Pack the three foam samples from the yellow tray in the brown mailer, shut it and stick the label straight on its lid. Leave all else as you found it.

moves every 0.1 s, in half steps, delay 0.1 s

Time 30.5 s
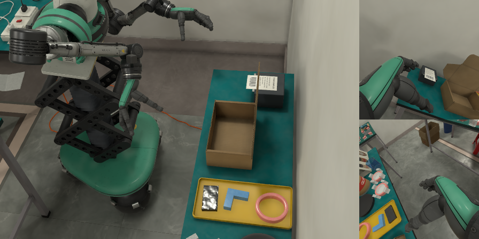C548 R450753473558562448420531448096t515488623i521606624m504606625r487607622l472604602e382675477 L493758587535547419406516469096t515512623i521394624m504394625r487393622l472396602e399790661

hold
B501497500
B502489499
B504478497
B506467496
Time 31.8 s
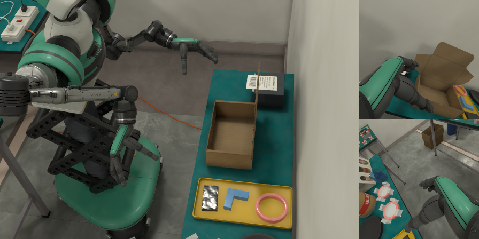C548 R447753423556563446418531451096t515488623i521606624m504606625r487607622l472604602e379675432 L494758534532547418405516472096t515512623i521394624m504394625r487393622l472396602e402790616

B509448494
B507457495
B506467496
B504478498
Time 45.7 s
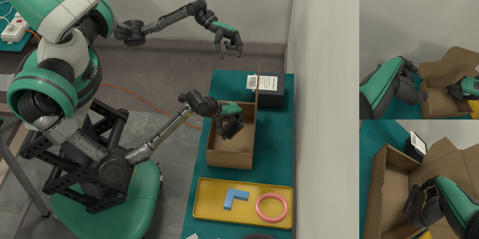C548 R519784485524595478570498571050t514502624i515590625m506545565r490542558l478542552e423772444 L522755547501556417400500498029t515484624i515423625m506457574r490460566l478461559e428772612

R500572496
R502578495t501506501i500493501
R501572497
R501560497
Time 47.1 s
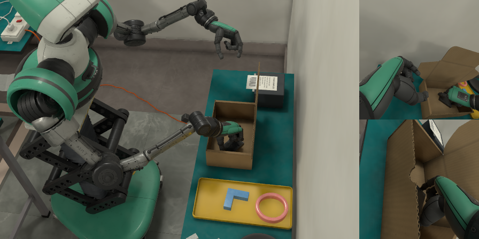C548 R519808483524595478570498571051t514502624i515590626m506545565r490542558l478542552e416777444 L522755547501556417400500498029t515484624i515423625m506457574r490460566l478461559e428772612

R500496500t500498500i500502500
R500492500t500497500i500503500
R500476500t500492500i500509500m500499503r500499502l500500502
R499460498t500489498i500513498m500499505r500498504l501498505
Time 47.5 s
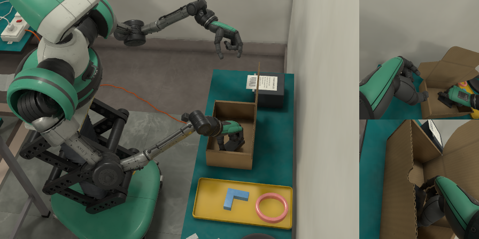C548 R519807484524595478570498571056t514498624i515594626m506545565r490542558l478542552e416777444 L522755547501556417400500498029t515484624i515423625m506457574r490460566l478461559e428772612

R499442498t501491498m500500506r500497504
R499436498m500500505r500498503l500500503
R500454500m500500504r500500502l500500502
Rr500500502
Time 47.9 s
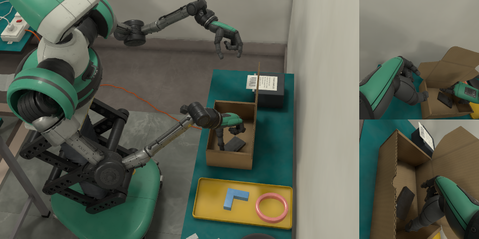C548 R519795483524595479570498571071t515488623i515604624m506544572r490539563l478540557e419775443 L522755547501556417400500498029t515484624i515423625m506457574r490460566l478461559e428772612

Rr500500502
R500500500r500500502l500499501
hold
Rr500501501l501500501
R501490502t500510502i500496501r500501501
R504464507t500515502i500491501
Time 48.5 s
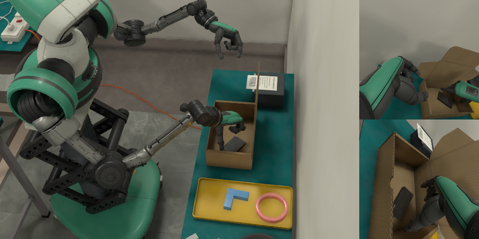C548 R519795483524595478570498571071t515488623i515604624m506544574r490540565l478539559e420775443 L522755547501556417400500498029t515484624i515423625m506457574r490460566l478461559e428772612

R508438502t499516501i500488501
R504428479t500512500
R498436448t500511500i500497498
R491460418t500513500i500494499
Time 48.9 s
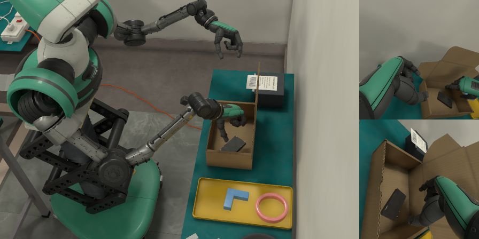C548 R520785483524595478570498571047t515505624i515590627m506544574r490540566l479539560e423772443 L522755547501556417400500498029t515484624i515423625m506457574r490460566l478461559e428772612

R485486400t500512500i500490500
R481504392t500503500i500488500
R481510392t500502500i500489500
R482510393t500501500i500495500
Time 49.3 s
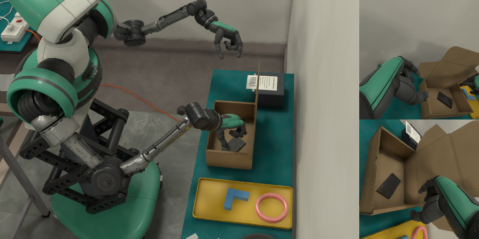C548 R518780464524595479570498571029t515518625i515580626m506544574r490540566l479539560e419770433 L522755547501556417400500498029t515484624i515423625m506457574r490460566l478461559e428772612

R483510392498500501500t500502500i500497500
R485510391i500496500e469494465
R496514395499500498500t500500499i500499500
R523522407503502496500t500501500
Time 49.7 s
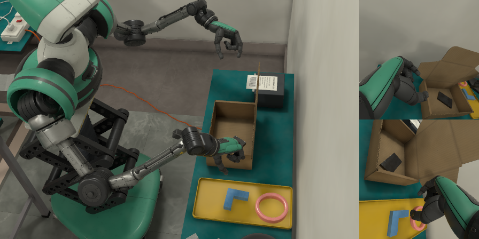C548 R514782442524595478570498571025t515519625i515574626m506544574r490540566l479539560e412769424 L522755547501556417400500498029t515484624i515423625m506457574r490460566l478461559e428772612

R552530425503502494500
R579534456506502490500
R596536483505504488500
R602536502507504487500
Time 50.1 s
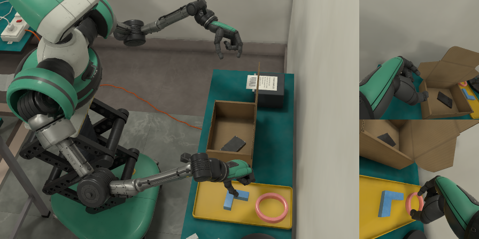C548 R523788427528594481571493570025t515519624i515574626m506544574r490540566l479539560e415766423 L522755547501556417400500498029t515484624i515423625m506457574r490460566l478461559e428772612

R601532508505504488500
R592530508505502488500
R577522507503502489500
R556516505502502492500
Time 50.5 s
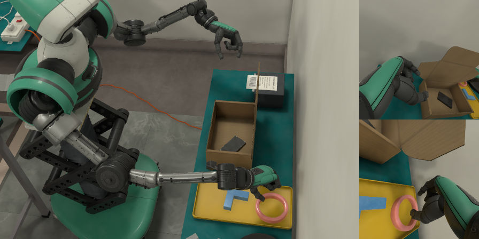C548 R543795427534593484572485568024t515520625i515574626m506544574r490540566l479539560e430759432 L522755547501556417400500498029t515484624i515423625m506457574r490460566l478461559e428772612

R535508506501502493500
R516504505
hold
hold
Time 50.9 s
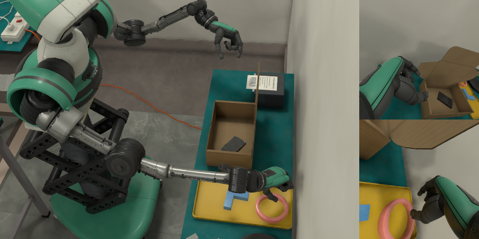C548 R551798428538592485572481567024t515520625i515574626m506544574r490540566l479539560e437752437 L522755547501556417400500498029t515484624i515423625m506457574r490460566l478461559e428772612

hold
hold
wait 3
R501520506t500504500i500495500
R502540508t500505500i500494500
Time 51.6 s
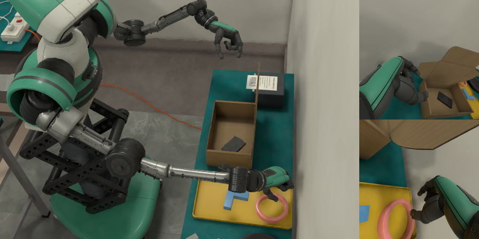C548 R551798428538591485572481567024t515520625i515574626m506544574r490540566l479539560e437752437 L522755547501556417400500498029t515484624i515423625m506457574r490460566l478461559e428772612

R504548507t500505500i500494500
R504536500t500505500i500494500
R502522499t500505500i500494500
Rt500505500i500493500
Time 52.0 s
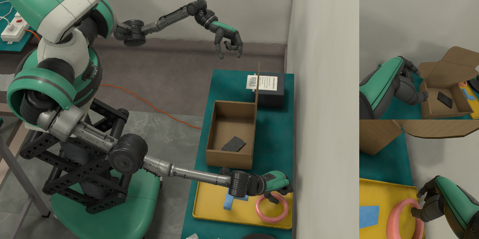C548 R552806429538591485572481567015t515525625i515568626m506544574r490540566l479539560e439750439 L522755547501556417400500498029t515484624i515423625m506457574r490460566l478461559e428772612

R500500500t500505500i501493500
Rt500505500i501493500
Rt500505500i501493500
Rt500505500i501493500
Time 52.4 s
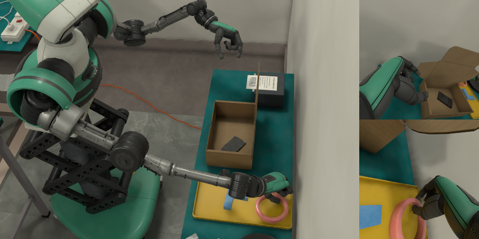C548 R552807429538591485572481567005t515531625i516559626m506544574r490540566l479539560e440749440 L522755547501556417400500498029t515484624i515423625m506457574r490460566l478461559e428772612

Rt500505500i501493499
Rt500504499i500494498
Rt501509497i501491496m500500498r500500498l500500498
Rt501513495i502488495m500500497r500500497
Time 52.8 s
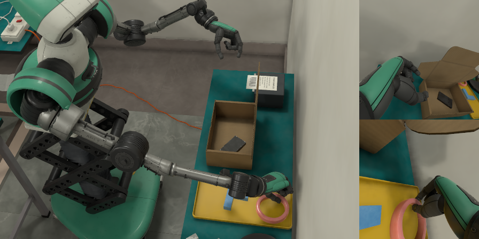C548 R552807429538591485572481567001t515533625i516555626m506544574r490540566l479539560e440749440 L522755547501556417400500498029t515484624i515423625m506457574r490460566l478461559e428772612

Rm500500497r500500497l500500497
Rm500500497r500500497
Rm500500497r500500497l501500498
R497484499t501509497i501490496m500500497r500500497l501501498
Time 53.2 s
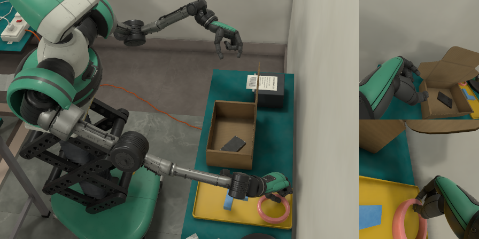C548 R552807429538591485572481567000t515535624i517554626m506544571r490540563l479540557e440749440 L522755547501556417400500498029t515484624i515423625m506457574r490460566l478461559e428772612

R491460500500498500500i501491497m500500497r500500497l501501498
R469446501500490500500t502508498i501492497m500500497l500500498
R436448504500478500500t502508498i501493498m500500497r500501497l500500498
R406456504501470502500t502507498m500500497l500500498
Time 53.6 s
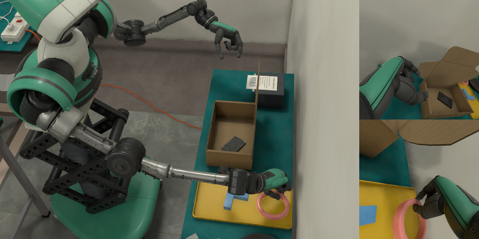C548 R550800429538591486570481569000t515534624i516554626m506544567r490540559l479540554e435754437 L522755547501556417400500498029t515484624i515423625m506457574r490460566l478461559e428772612

R392460508501466502500t501507498i501494498m500501498
R389460519501464502500r499502499l500501499
R393460535501466502500
R409458555501472502500m500500501r500501500
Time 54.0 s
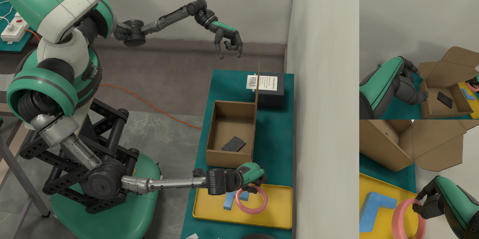C548 R530792431541591494553482583000t515534624i516554626m506545564r490541557l479541552e419766427 L522755547501556417400500498029t515484624i515423625m506457574r490460566l478461559e428772612

R429460579501480502500r500500501
R452464598503488501500l500500501
R470468611
R487476615
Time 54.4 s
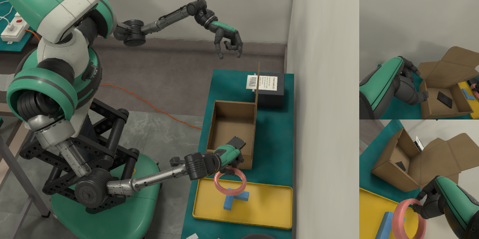C548 R515784446541591499541482589000t515534624i516554626m506545565r490542557l478541552e410771425 L522755547501556417400500498029t515484624i515423625m506457574r490460566l478461559e428772612

R500482619
R513492617
R525498614
R534506609
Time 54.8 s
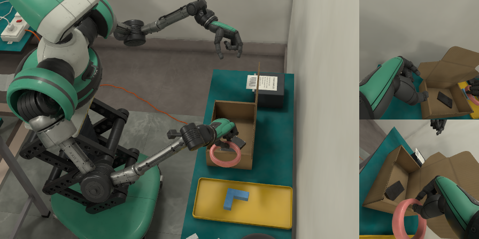C548 R514780470541591500541482590000t515534624i516554626m506545565r490542558l478541553e413774432 L522755547501556417400500498029t515484624i515423625m506457574r490460566l478461559e428772612

R536508601
R531508584
R522506559e526488522
R514502533e517488502
